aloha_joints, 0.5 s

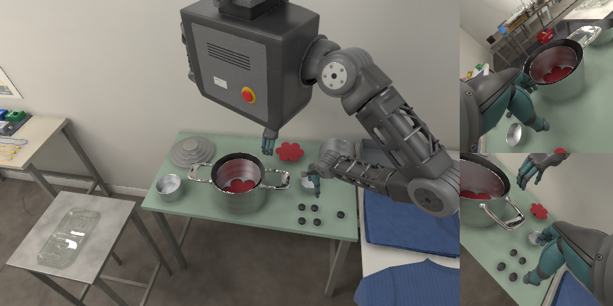R joints -18 63 -64 126 -16 -40 44, 120 -173 212, -10 -11 -99, 70 70 -15, 79, tips 15 0 124, 21 94 126, 4 94 125, -12 94 121. L joints 18 36 -70 102 64 -84 -102, 200 114 204, 2 6 -100, 94 34 4, 78, tips 15 0 125, 21 -93 125, 4 -94 125, -13 -95 122. Torso joints 685. Base. Camera -562 -513 1171, 45 54 -71, 68 -72 -11
[0.318, 0.631, -1.227, 1.782, 1.125, -1.460, -1.781, 0.82, 0.015, 0.000, 0.125, 0.021, -0.093, 0.125, 0.004, -0.094, 0.125, -0.013, -0.095, 0.122, -0.309, 1.095, -1.119, 2.208, -0.277, -0.694, 0.776, 0.82, 0.015, 0.000, 0.124, 0.021, 0.094, 0.126, 0.004, 0.094, 0.125, -0.012, 0.094, 0.121, 0.685, 0.000, 0.000, 0.000]

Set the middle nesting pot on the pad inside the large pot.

[0.329, 0.475, -1.065, 1.540, 1.123, -1.258, -1.495, 0.82, 0.015, 0.000, 0.125, 0.021, -0.094, 0.125, 0.004, -0.093, 0.125, -0.013, -0.094, 0.122, 0.361, 1.088, -1.373, 1.996, 0.640, -0.548, -0.029, 0.82, 0.015, 0.000, 0.124, 0.021, 0.094, 0.126, 0.004, 0.094, 0.125, -0.012, 0.094, 0.121, 0.686, 0.000, 0.000, 0.000]
